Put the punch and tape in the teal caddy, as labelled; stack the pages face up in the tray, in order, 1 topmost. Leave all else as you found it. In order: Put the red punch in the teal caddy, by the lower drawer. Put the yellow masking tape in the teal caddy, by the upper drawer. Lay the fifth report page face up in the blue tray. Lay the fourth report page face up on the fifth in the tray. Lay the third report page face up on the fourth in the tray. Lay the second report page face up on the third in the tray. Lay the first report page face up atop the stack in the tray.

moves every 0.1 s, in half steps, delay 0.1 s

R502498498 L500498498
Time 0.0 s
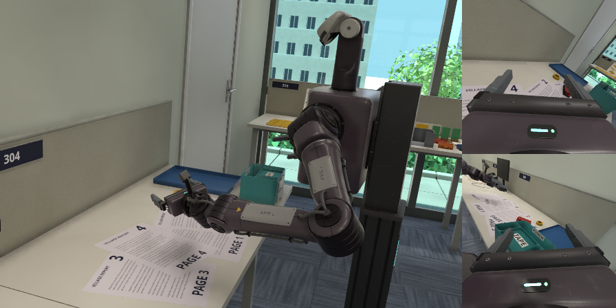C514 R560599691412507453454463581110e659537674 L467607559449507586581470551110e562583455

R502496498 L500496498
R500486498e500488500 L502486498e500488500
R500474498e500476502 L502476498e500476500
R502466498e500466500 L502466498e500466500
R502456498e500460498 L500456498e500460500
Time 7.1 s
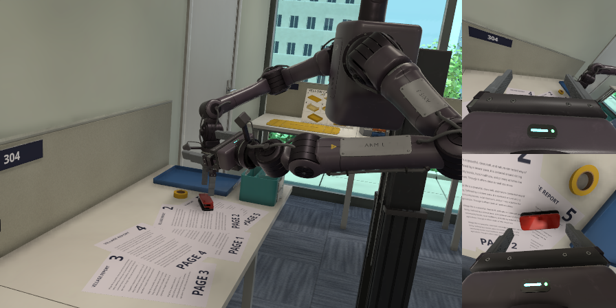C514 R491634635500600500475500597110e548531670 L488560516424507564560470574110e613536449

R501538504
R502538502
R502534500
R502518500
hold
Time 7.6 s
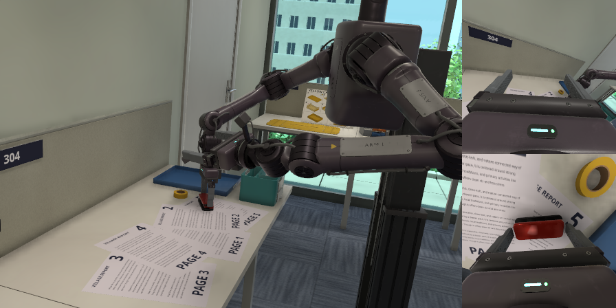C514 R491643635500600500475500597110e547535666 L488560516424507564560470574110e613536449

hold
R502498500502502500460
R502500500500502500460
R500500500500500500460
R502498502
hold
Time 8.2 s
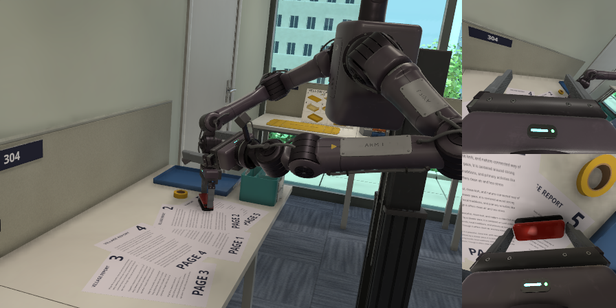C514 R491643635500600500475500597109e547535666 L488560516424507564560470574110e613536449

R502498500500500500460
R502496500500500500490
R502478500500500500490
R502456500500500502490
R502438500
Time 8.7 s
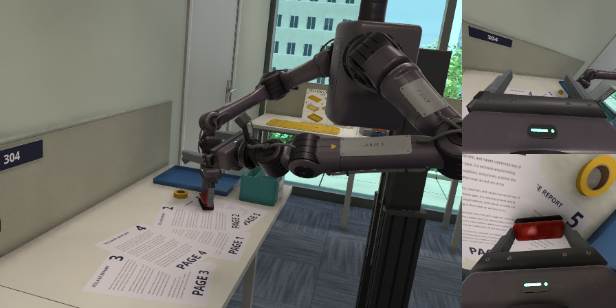C514 R491640635500600500475500597099e547533668 L488560516424507564560470574110e613536449

R502432502
R502438500
R502452500
R502472500
R500488500
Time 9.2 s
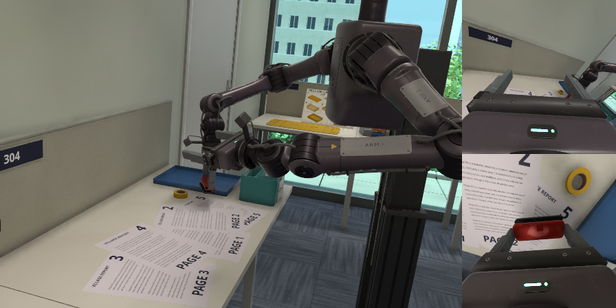C514 R491625636500600500475500597099e549528673 L488560516424507564560470574110e613536449

hold
R502498500
hold
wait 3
R504498501
hold
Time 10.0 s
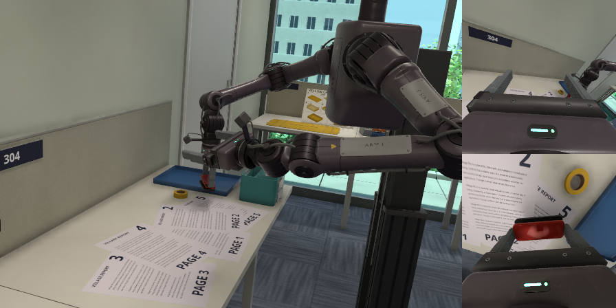C514 R491624635500600500475500597099e549527673 L488560516424507564560470574110e613536449

hold
hold
R515484515500504500500
R531468528500510500500
R545454541500516500500
R555446551500518500500
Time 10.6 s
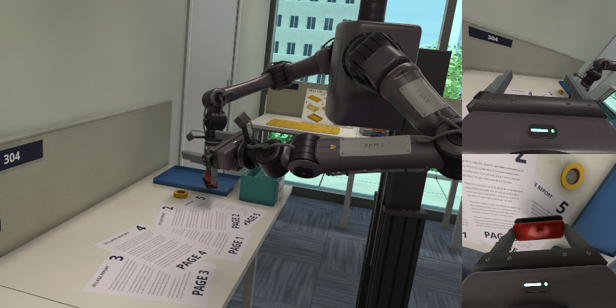C514 R495620639500600500480500598099e555524679 L488560516424507564560470574110e613536449

R562446559498520500500
R565450563498522498500
R569458566500524498500
R571468568500526500500
R575482569500526500500
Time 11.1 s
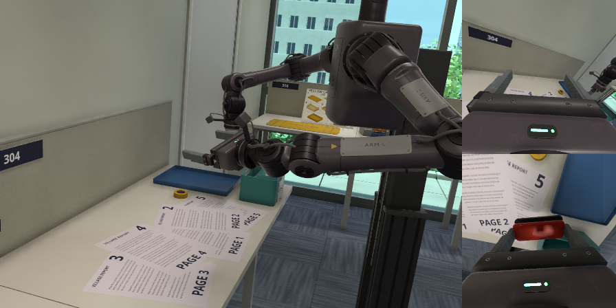C514 R513607656500600500501500600099e576515693 L488560516424507564560470574110e613536449

R576496571500526500500
R573508569500524500500
R567516564500522500500
R555516551500518498500
R540512536500514500500
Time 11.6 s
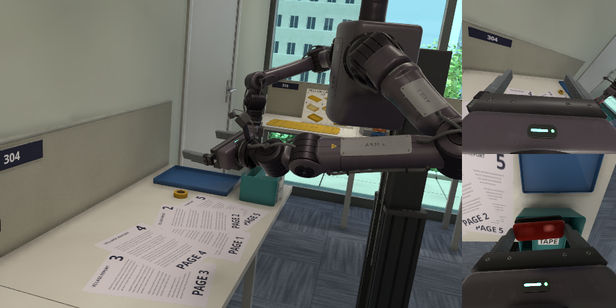C514 R532608675500600500524500597099e595506697 L488560516424507564560470574110e613536449

R521506520502508500500
R509502506
hold
R502498498500500500500
hold
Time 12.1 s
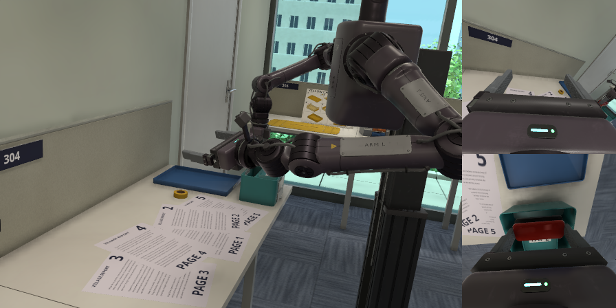C514 R536609679500600500529500596099e598504697 L488560516424507564560470574110e613536449

hold
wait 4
R501518496
R499540494
R501560496
R500570498
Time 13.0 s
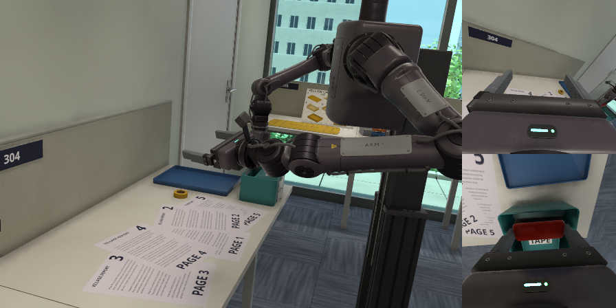C514 R536616678500600500529500596099e594508697 L488560516424507564560470574110e613536449

R502576498
R502572498
R502562498
R502550498
R502540500e479516494
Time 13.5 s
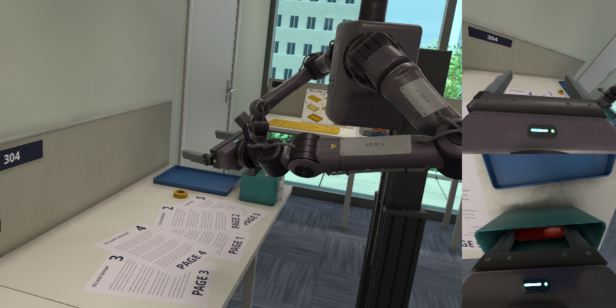C514 R536635678500600500529500596099e588516695 L488560516424507564560470574110e613536449

R502532498
R500516498
hold
hold
hold
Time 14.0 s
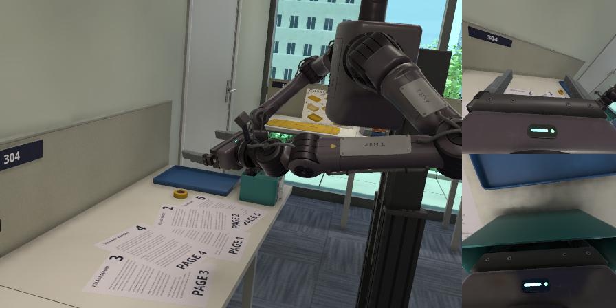C514 R536641678500600500529500596099e586518694 L488560516424507564560470574110e613536449

R500498500500498500511
hold
hold
hold
R502498498
hold
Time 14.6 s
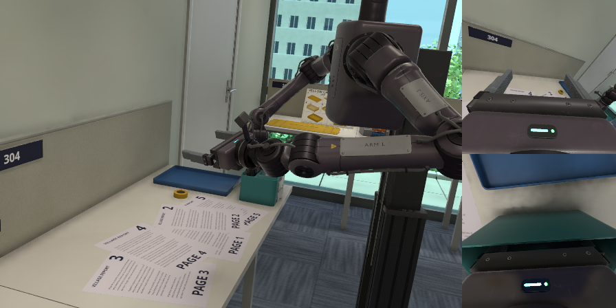C514 R536641678500600500528500596110e585518694 L488560516424507564560470574110e613536449

R502484500
R502458500
R502432500
R502410498
R500398500
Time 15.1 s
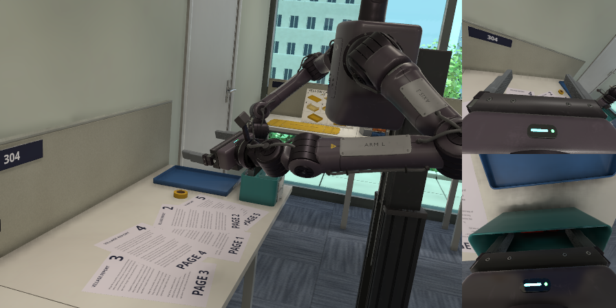C514 R536630678500600500528500596110e591511696 L488560516424507564560470574110e613536449

R498392500500502502500
R474420489502500509475
R434472473506500522500
R405514464510500532500
R398530460511500537500
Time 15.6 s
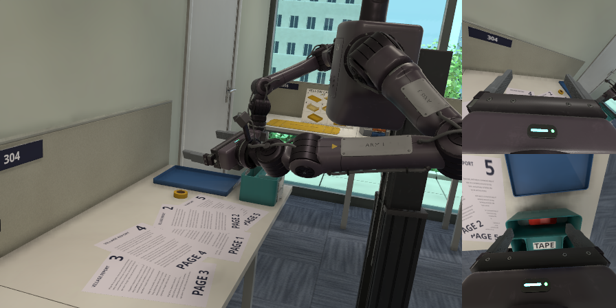C514 R526612675488599504528500596108e593508696 L489560516424507564560470574110e612536449

R398534460511500537500
R402534461511500537500
R402532459511500539500
R402532461511500539500e447546478
R400532461511500539500
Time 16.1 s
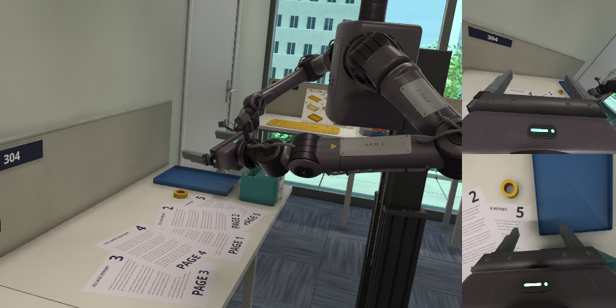C514 R498622664456589514529500596085e580520692 L488560516424507564560470574110e613536449

R398530460511500539500
R409530463510500534500
R420524469509500530500
R445516477508500524500
R474508489
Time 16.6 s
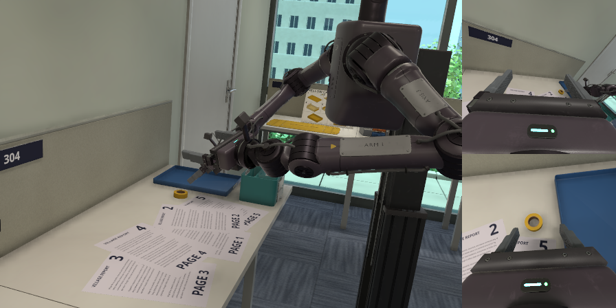C514 R473630654432570521529500596085e567534682 L488560516424507564560470574110e613536449

R492502499501500504500
hold
hold
hold
hold
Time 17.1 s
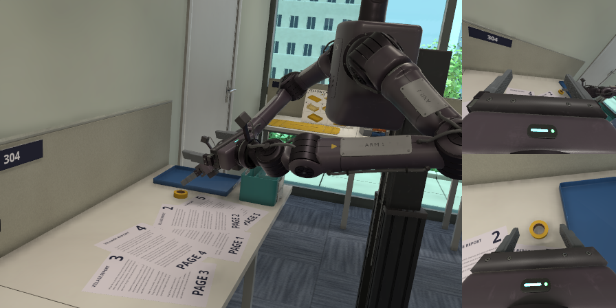C514 R470630654429567522529500596085e566535681 L488560516424507564560470574110e613536449

R496516499
R488532500
R483540503
R480540506
R480538506
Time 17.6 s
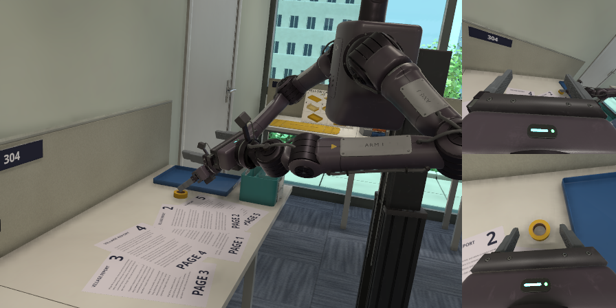C514 R466639654429567522529500596085e562540676 L488560516424507564560470574110e613536449

R483532505
R491518502
R500504502
hold
R504498501500500502460
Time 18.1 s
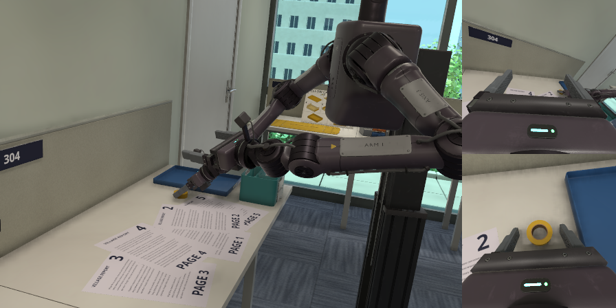C514 R464643655429567522529500596085e560543672 L488560516424507564560470574110e613536449

R502498500500500502460
R502498500500500500460
hold
R500498500500500500460
R500498500500500500460
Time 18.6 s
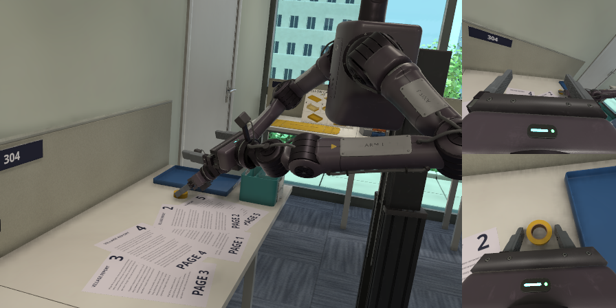C514 R464643655429567521529500596053e560543672 L488560516424507564560470574110e613536449

R502498500500500500460
R502498500500500500490
R502496500500500500490
R502482500500500500490
R502466500
R502452500
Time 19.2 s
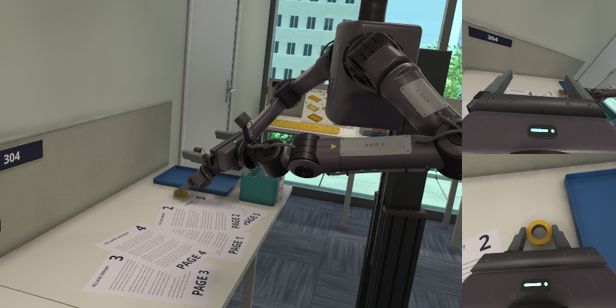C514 R464640655429567521529500596052e561541674 L488560516424507564560470574110e613536449

R502446502
R500448500
R502460500
R502478500
R500490500
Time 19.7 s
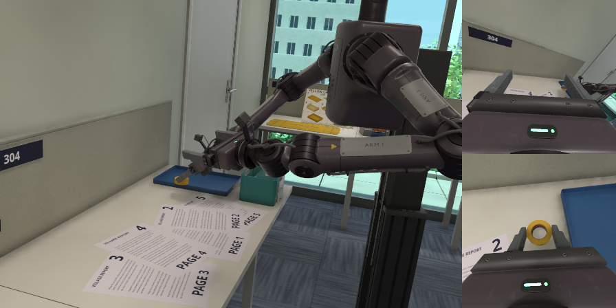C514 R464629655429567521529500596052e564535680 L488560516424507564560470574110e613536449

hold
hold
hold
R523486506
R547472511
R568460517
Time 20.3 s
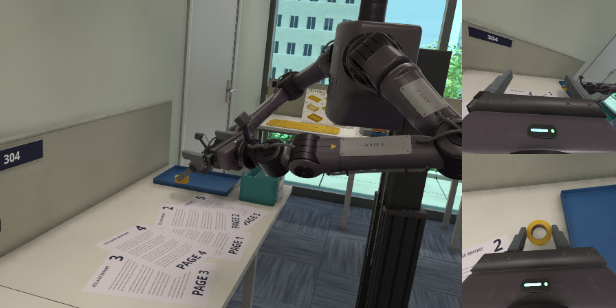C514 R467626656429567522529500596052e568533683 L488560516424507564560470574110e613536449

R580452519
R588448521
R592450519
R594454520
R596458522
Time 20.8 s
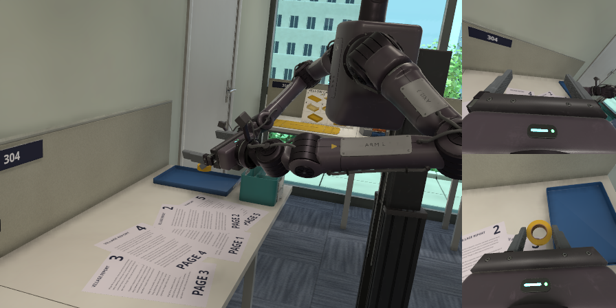C514 R493612661429567521529500596052e586519694 L488560516424507564560470574110e613536449

R598466522
R601472523
R603480524
R603488524
R601498523
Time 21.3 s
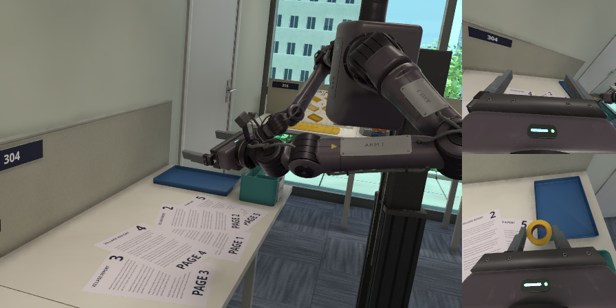C514 R517605667429567521529500596052e603503697 L488560516424507564560470574110e613536449

R601508523
R601514523
R598518522
R580522519
R559526513
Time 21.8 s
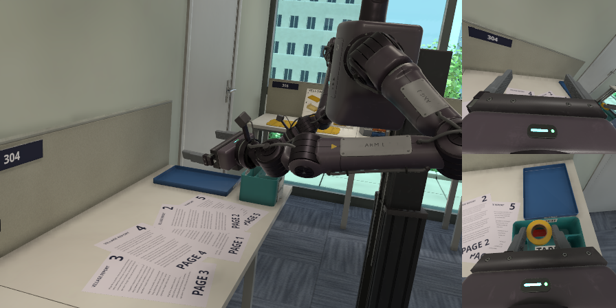C514 R545609674429567521529500596052e607498696 L488560516424507564560470574110e612536449

R535532507
R518536501
R508536501
R504532501
R502520498
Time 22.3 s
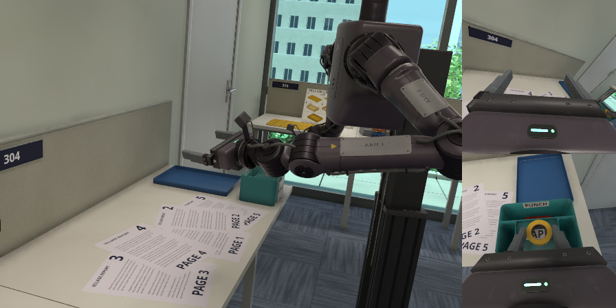C514 R551618675429567521529500596052e604507696 L488560516424507564560470574110e612536449

hold
R502500498
hold
hold
R500498500500500502516
hold
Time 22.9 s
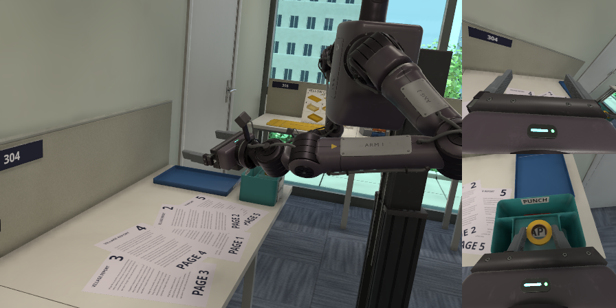C514 R551620675429567521529500596052e603508696 L488560516424507564560470574110e612536449

hold
hold
R504496499 L503504505498500500460
R511478494 L503528527493500497460
R520454490500500500460 L504554554485500491460
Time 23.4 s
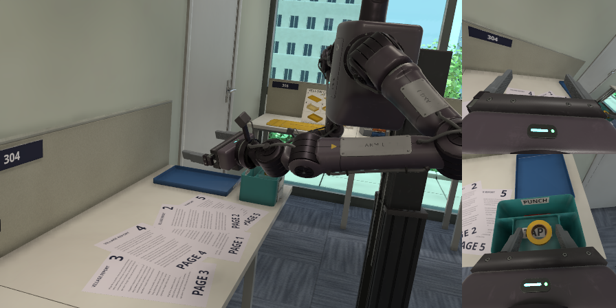C514 R552619675429567521529500596068e604507696 L488561518424508564560471575110e611537449

R520436481500502500460 L507572571482500488500
R507432475500504500460e525452499 L510578577480500488500
R467466467500508500500 L508580577478498488460
R427508464500514500460 L508580575478498486460
R407528462500516500460 L508580577480500486460
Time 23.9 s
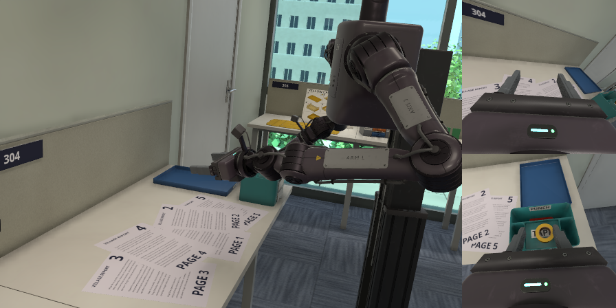C514 R549607668430567525534500594041e605504696 L490582538425528560556479580063e602550455

R405530464500514500466 L508580579480500486460e479564559
R407530462500514500500 L508580579478500486460e481564568
R412528461500516498500 L510576575478500488500e479556569
R410528459500516498500 L510576575480500488500e478550571
R410528461500514500500 L510578575480500486500e463542564
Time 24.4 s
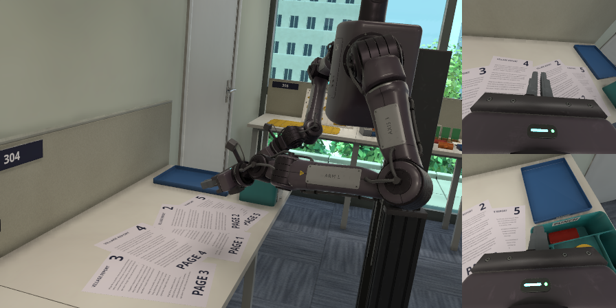C514 R523616658435568535547500588000e588524693 L491604560430548552554489583000e596566473

R409530463498514500500 L510576577480500486500e440530550
R409530463498514500500 L508576575480500488500e423522542
R412528461500516500500 L509572569480500488500e417516541
R414528459500514500500 L509562559481500490500e423508540
R423524463498512498500 L506534532e452502526
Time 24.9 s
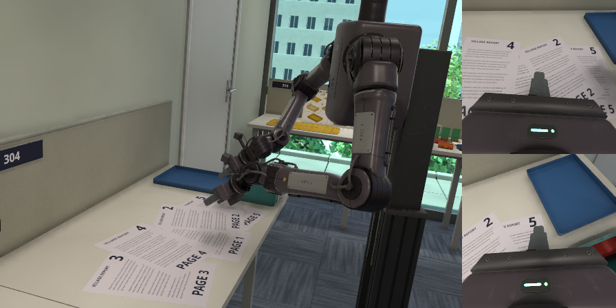C514 R497624648441568544559500580000e574541681 L493625580436565541553499585000e577572486

R437520470498510498500 L504510509498500498500
R463512481500506500500
R488502490
R498498498 L502498498500500500500
hold
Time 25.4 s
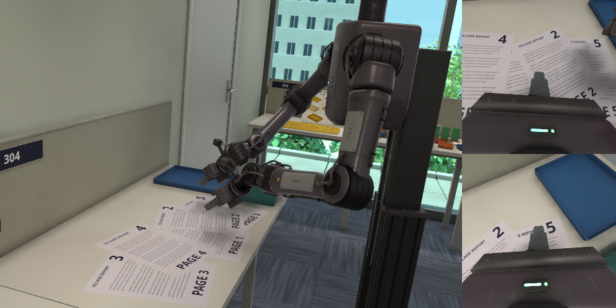C514 R485628643444568547565500576000e570548674 L493628583438568539553500585000e575571487

hold
hold
hold
hold
L503496496
hold
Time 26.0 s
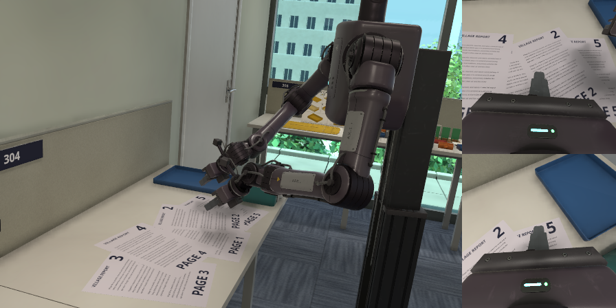C514 R485629643444568547564500577000e570548674 L493628583438568539553500585000e575571487

hold
hold
R495516503 L495516503e483498505
R490534508 L488534508e469498513
R486546512 L484548509e473502523
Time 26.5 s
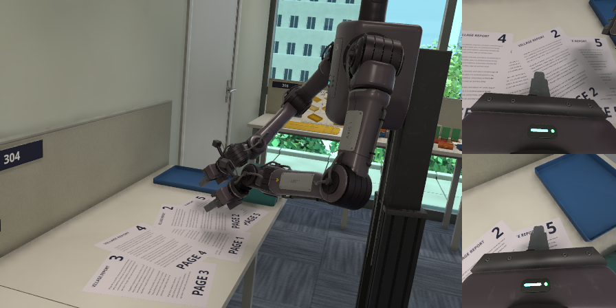C514 R484632644444568547564500576000e570549673 L492632584437568539553500585000e572571488

R483550513 L482552511
R488544508 L488546508
R495534505 L495536503
R500528502 L498528502
R504524499 L498524498
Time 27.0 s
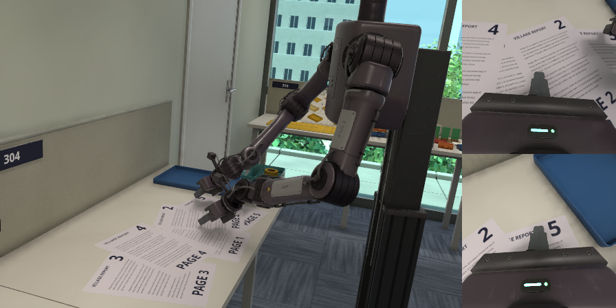C514 R480644647444568547564500576000e567553667 L489644586437568539553500585000e569572495

R523514494 L500514498
R543504490 L502506498
R557504488
R561504489
R563504489
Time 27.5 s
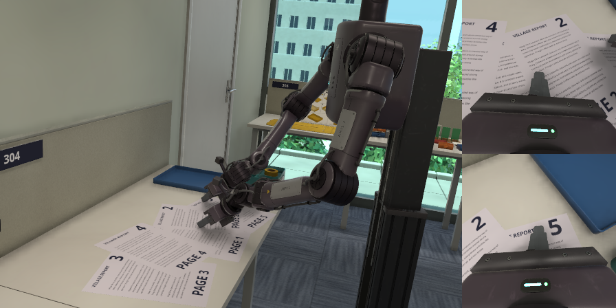C514 R491645645444568547564501576000e570552669 L488645586437567539553500585000e568572495

R563504488
R561504489
R555500490
R536482495
R515458497500502500540
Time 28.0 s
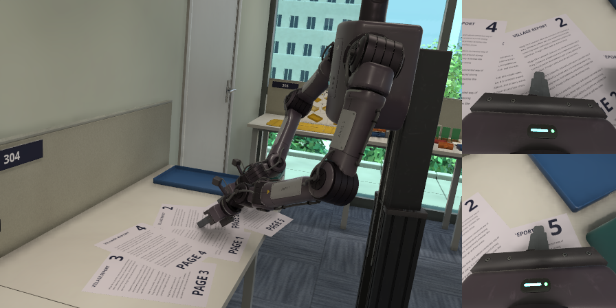C514 R505644642444568547564500577000e571549673 L488645586437567539553500585000e568572495

R511434498495502503540
R522418494493500507540
R538412491488500512540 L505506497
R554418486481500517540
R572436483472500521540e483464515
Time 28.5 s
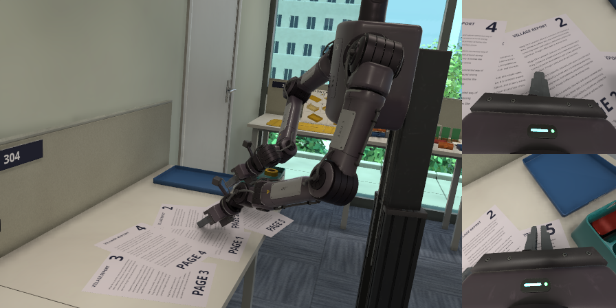C514 R514622640437568538563517575029e568536682 L488645586437567539553500585000e568572495

R585458481465500524538e519498510
R593476483465500524500e560518515
R593486483465500524500e594520520
R595494481463500526500e606512520
R597498480459500525500e599502515
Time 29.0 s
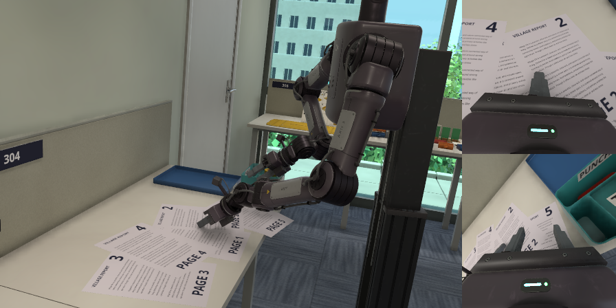C514 R537617635424563517557552564060e585537686 L488645586437567539553500585000e568572495

R598504478457498522500e586498508
R598508476457498520500e575500502
R598512476458496519500e570504495
R598516478456494518500e567508488
R595526479456494516500e567516480
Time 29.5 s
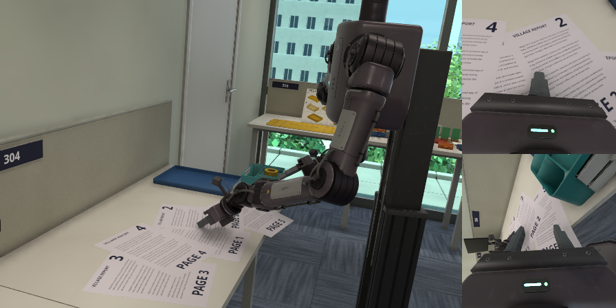C514 R563620630413548491542583537060e607538686 L488645586437567539553500585000e568572495

R591536481459494513500e569524470
R577554482464494509500e567534458
R561572489470494509500e566542443
R537584499481496505500e561544434
R515588505492498500500e551542432
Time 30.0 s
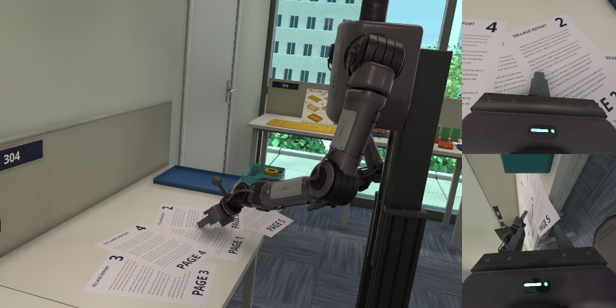C514 R582636627410534473533594511060e625548673 L488645586437567539553500585000e568572496

R503578507498500500500e536538440
R499560508e522530449
R497534506e509516471
R500512502
hold
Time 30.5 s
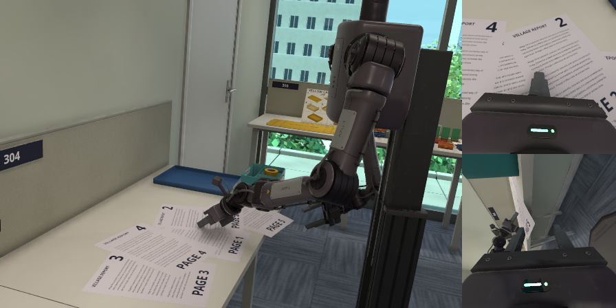C514 R582650628410534473533594509060e631555662 L488645586437567539553500585000e568572496

hold
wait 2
R498500498
hold
R498500500
hold
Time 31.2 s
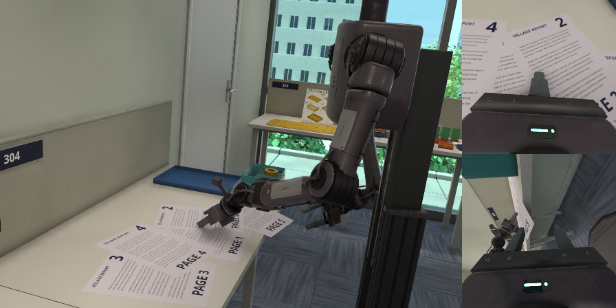C514 R582650628410534473533594510060e630555662 L488645586437567539553500585000e568572496

hold
hold
R487498481500504500500
R474498467500508500500e508502491
R460498466500508500500
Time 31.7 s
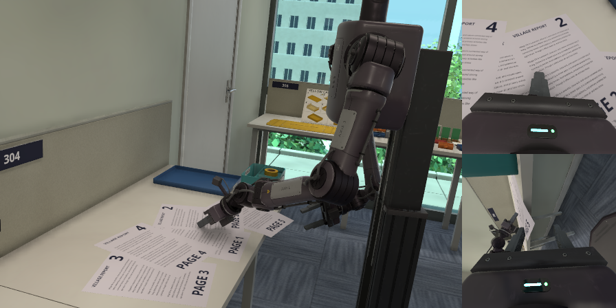C514 R578650625409534476533594509060e631555661 L488645586437567539553500585000e568572496

R450498472500506500500
R441500479
R440500483500500500460
R446496486500500500460
R454490487500500500460
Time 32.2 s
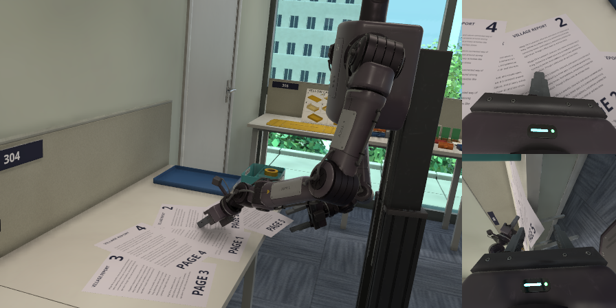C514 R563650619408534478533594508056e626557662 L488645586437567539553500585000e568572496

R473478493500500500460
R490470498500500500472
R500478498
hold
hold
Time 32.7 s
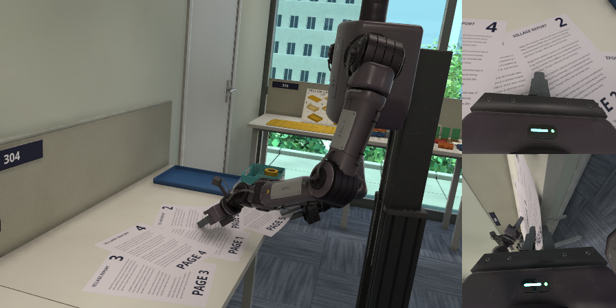C514 R559645618409534478533594508014e625555666 L488645586437567539553500585000e568572496

R502500500500500500486
hold
hold
R500498498
R500494498
R498472498
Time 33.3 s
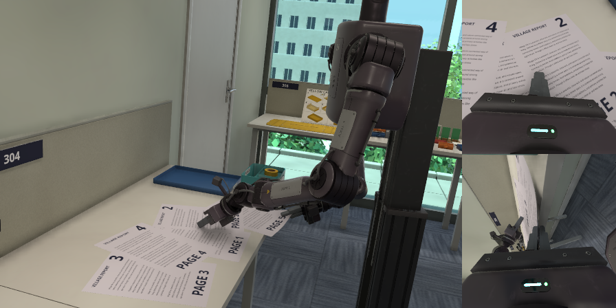C514 R559645619409534478533594507002e625554667 L488645586437567539553500585000e568572496

R494448497
R491430496
R491420496
R493424497
R493438497
